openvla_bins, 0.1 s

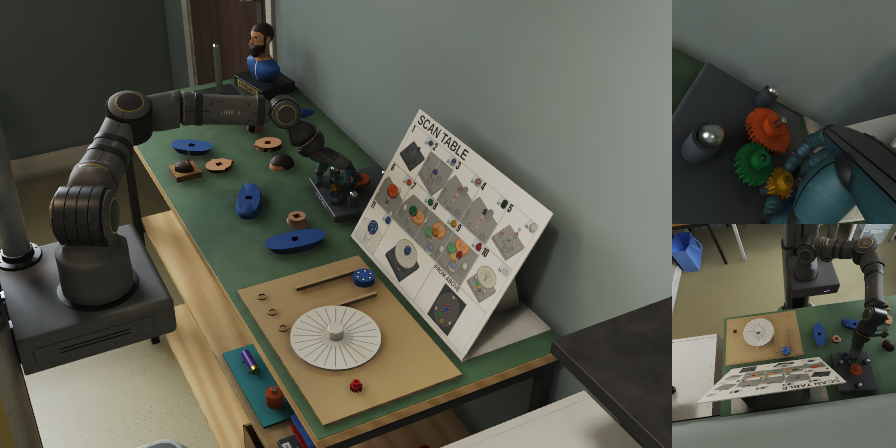R 3 -74 1896, 1 83 55, 99 8 -15, 17, tips 14 19 91, 14 60 92, 5 37 59. Base. Camera 1037, 0 -83 -56

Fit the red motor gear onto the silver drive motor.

127 128 119 128 128 128 52 128 128 128 128 128 128 128 128 129 128 128 128
